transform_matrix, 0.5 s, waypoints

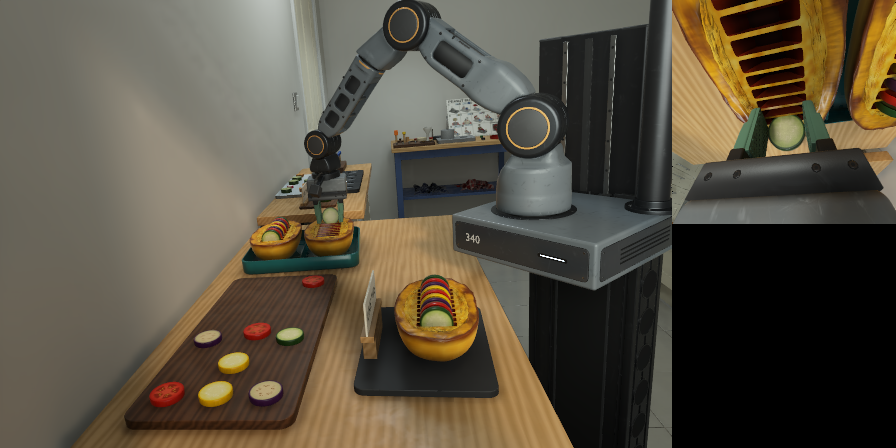R 254 -447 933, -2 -4 -100, 79 -61 1, 44. Base. Camera 902 586 1253, -52 -81 -27, -82 56 -10
matrix: 0.614 0.789 -0.016 0.254 0.788 -0.614 -0.037 -0.447 -0.040 0.010 -0.999 0.933; gripper: 0.044
base: 0.000 0.000 0.000

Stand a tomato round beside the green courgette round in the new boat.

matrix: 0.615 0.789 -0.001 0.254 0.789 -0.615 -0.016 -0.447 -0.013 0.010 -1.000 0.928; gripper: 0.059
